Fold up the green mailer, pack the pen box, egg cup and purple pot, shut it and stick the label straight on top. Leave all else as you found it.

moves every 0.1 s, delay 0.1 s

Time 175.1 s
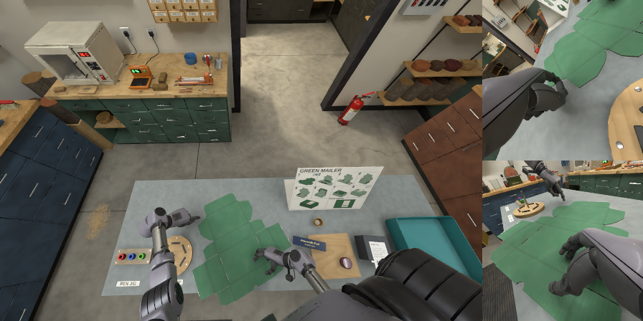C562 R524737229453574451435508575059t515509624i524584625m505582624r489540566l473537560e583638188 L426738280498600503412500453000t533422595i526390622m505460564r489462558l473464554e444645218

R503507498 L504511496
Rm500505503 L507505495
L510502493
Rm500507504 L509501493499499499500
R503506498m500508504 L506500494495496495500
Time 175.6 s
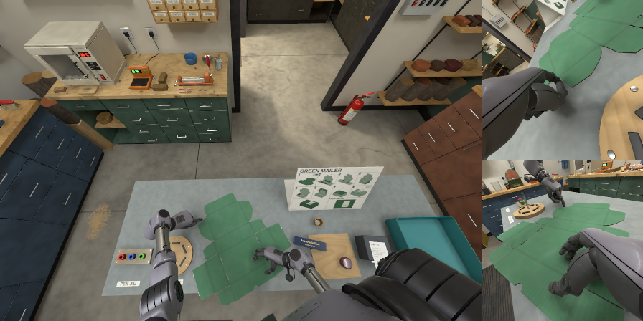C562 R524738229452574452435506575058t515509624i524584625m505581623r489540566l473537560e584639188 L429742278499600503412500453000t533422595i526391622m505460564r489462558l473464554e446647215

Rm500509504 L505499492491494491500
Rm500511504 L504497492490493488500
Rm500512504 L504495492489493487500
Rm500513504 L505492492489493486500i501495498
Rm500515504 L507490490490493486500
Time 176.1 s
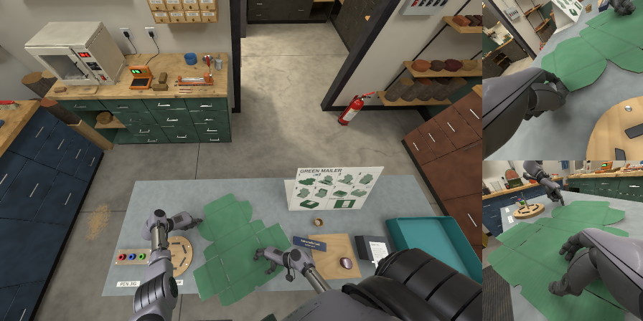C562 R524738229452574452435506575057t515509624i524584625m505579624r489540566l473537560e584638188 L430739275517598489420507440000t533422595i526394623m505460564r489462558l473464554e438641222

Rm500516504 L509487488490493486500i501493497
Rm500517504 L511485486490493486500i501492497
Rm500519504 L512482484491495486500
Rm500520504 L513480484492499487500i501493497
Rm500521504 L511487488495501491500i501495498
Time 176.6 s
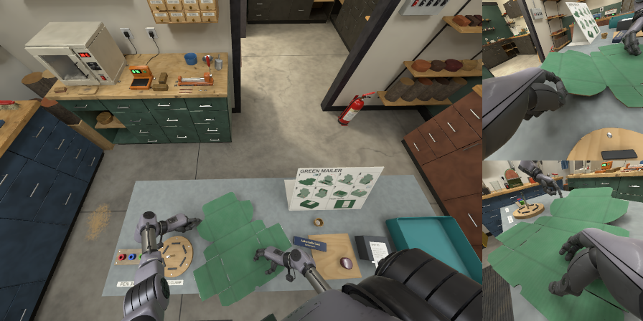C562 R524738229452574453435506576057t515509624i524584625m505579624r489540566l473537560e584638188 L434730269543588477432514428000t533422595i527388620m505460564r489462558l473464554e436644216

Rm500520503 Li500502501
Rm500520502 Li500504502
hold
Rm500521502
Rm500521502
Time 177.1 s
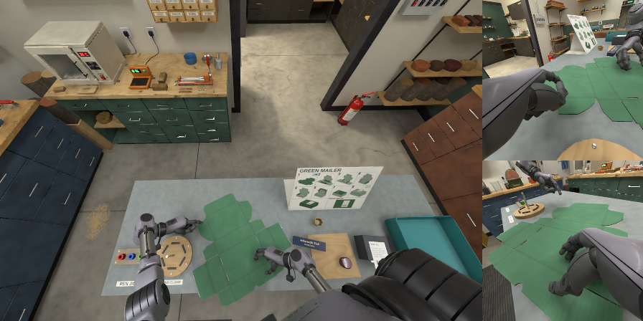C562 R525737228452574453435506575059t515509624i524584625m505582625r489540566l473537560e584638188 L436728267547585475433516428000t533422595i526389621m505460564r489462558l473464554e436644215

Rm500522502 L498499501
hold
Rm500522502
Rm500523502
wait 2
R499498500m500524501 L496502505504503506500
R499487500 L493504509508506511500
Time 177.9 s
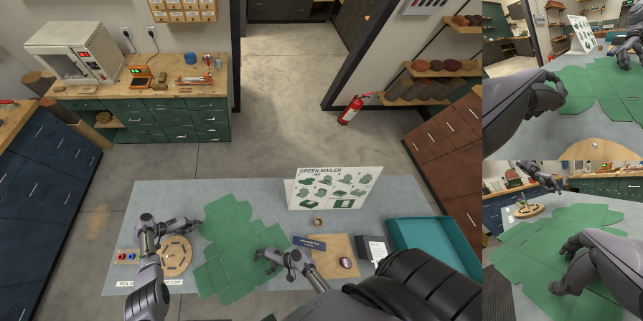C562 R525737228453574452435507575064t515509624i524584625m505593627r489540566l473537560e584638187 L435728268544587476431515429000t533422595i526390621m505460564r489462558l473464554e436644215

R499477500m500510499 L492504511510507512500
R502474499499499499500m500486500 L493504510510507512500
R502498499m500481499 L494505509509507513500
R501523500m500485499 L494506509509507513500
R499526501 L492506510510507513500
